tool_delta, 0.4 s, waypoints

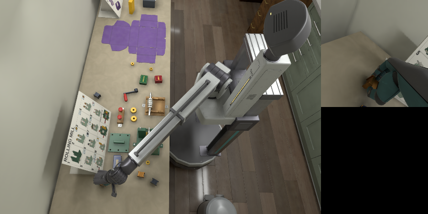R -248 1336 201, 0 100 0, -100 0 8, 24, tips 16 29 121, 21 69 123, 4 67 123, -12 67 119, -27 66 108. Base. Camera 1370, 6 88 47, 100 -6 0

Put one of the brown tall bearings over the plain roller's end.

R500500494500500500483t501519493i500489497m500491497r500498499l500498500 B500500500
